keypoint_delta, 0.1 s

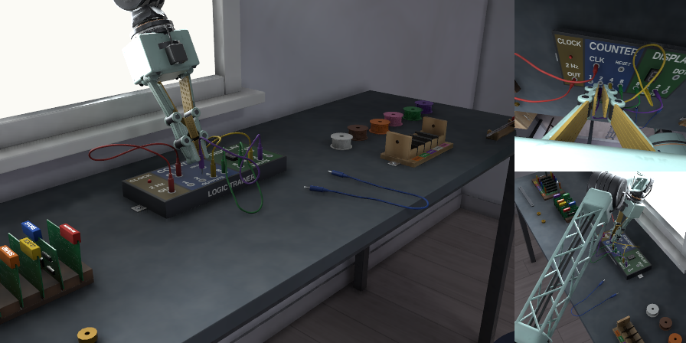R -129 371 1038, 33 88 -33, 70 1 71, 9. Camera 466, 0 37 93, 100 1 0

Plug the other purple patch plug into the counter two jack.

R500507499506501506493501493
